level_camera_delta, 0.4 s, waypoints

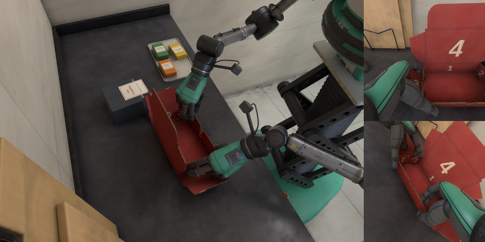R 36 692 570, 0 100 0, -56 0 -83, 22, tips 15 29 124, 24 65 125, 6 65 126, -10 40 66, -22 39 60. L 63 696 402, -45 80 39, 74 10 66, 96, tips 15 11 123, 24 -106 124, 6 -106 126, -10 -40 66, -22 -39 60. Base. Camera 743, 0 79 61, 100 0 0

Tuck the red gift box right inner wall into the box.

R502526496500504500499t500500500i500500500m500501499r500500500l500500500 L502513499502499495493t500499501i492515503m500500500r500500500l500500500 B500500500
